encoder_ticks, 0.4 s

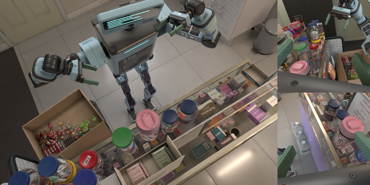R joints 48 95 24 117 -38 82 -35, 276 -314 414, 42 71 -57, 90 -26 34, 110. L joints 95 33 -13 125 -74 68 -5, 289 88 493, 12 -99 -7, -91 -9 -41, 110. Torso joints 488. Camera 908 -359 1315, -43 17 -89, 51 85 -8
2595,3126,2320,3379,1621,2981,1650,110,3130,2419,1901,3467,1206,2826,1989,110,488

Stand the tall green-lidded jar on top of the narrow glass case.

2580,2885,2383,3427,1353,3051,1839,110,3131,2419,1900,3468,1206,2826,1989,110,488
